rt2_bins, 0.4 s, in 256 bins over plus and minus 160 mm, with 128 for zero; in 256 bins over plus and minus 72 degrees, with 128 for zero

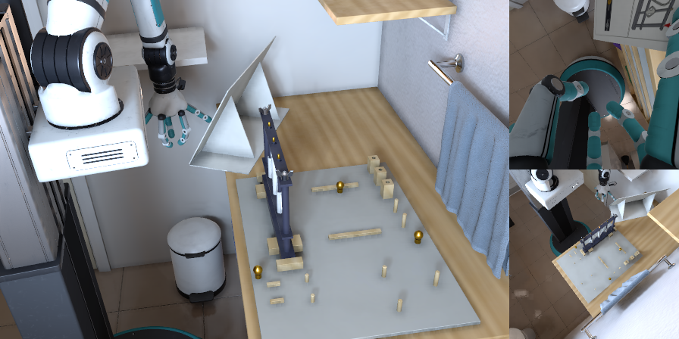R 224 351 877, 0 0 -100, 11 -99 0, 36, tips 0 -26 146, 113 -37 129, 15 21 147, -15 21 146, -108 -35 133. Camera 199 -989 1635, 15 82 -55, 97 -22 -6

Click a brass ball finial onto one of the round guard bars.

0 141 122 128 128 128 128 197 128 128 128 128 128 128 128 128 128 128 128 128 128 128 128
